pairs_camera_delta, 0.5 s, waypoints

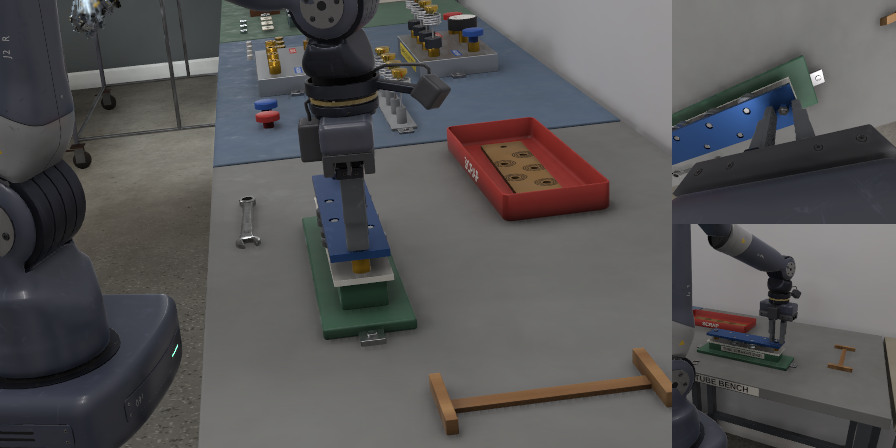R 20 7 1069, 10 94 33, -2 34 -94, 24. Base. Camera 454, -9 -94 -34

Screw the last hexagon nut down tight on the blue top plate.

position x=-10 y=-81 z=-28 rotation rx=+0.0 ry=+0.0 rz=-0.1 grip=+38 | base forward=+0 left=+0 turn_left=+0.0
